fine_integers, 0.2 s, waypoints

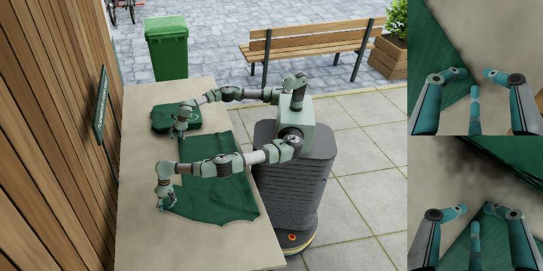R 716 -49 831, 29 11 -95, -89 -33 -31, 36, tips 0 -26 147, 22 13 146, -23 13 147. L 655 482 832, 6 23 -97, 23 94 24, 36, tips 0 26 147, 22 -13 146, -22 -13 146. Base. Camera 247 1364 2117, 15 -74 -65, -98 -17 -4
71623,-4889,83127,-23571,16420,-2576,3573,0,-2597,14672,2199,1287,14637,-2257,1319,14652,65478,48155,83242,3610,30671,3747,3559,0,2573,14663,2217,-1335,14622,-2220,-1306,14625,0,0,0

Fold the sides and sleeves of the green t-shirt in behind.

71609,-4847,81772,-23561,16423,-2580,3568,0,-2638,14653,2225,1316,14649,-2237,1345,14664,65530,48240,81832,3611,30665,3753,3549,0,2632,14672,2201,-1339,14627,-2206,-1239,14564,0,3,0
